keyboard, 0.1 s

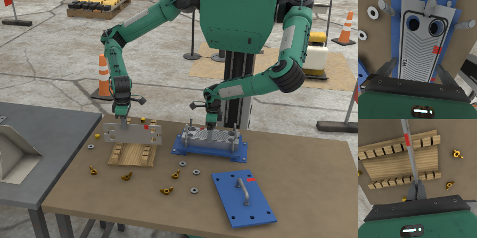R -230 879 1336, -1 100 -1, -7 -1 -100, 4. L 162 940 1382, 0 100 0, 20 0 98, 110. Base. Camera 1879, 1 53 85, 100 -1 0

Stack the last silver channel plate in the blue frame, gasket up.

R> d3 r19 w1 i1 e2 l1 x4 L> r12
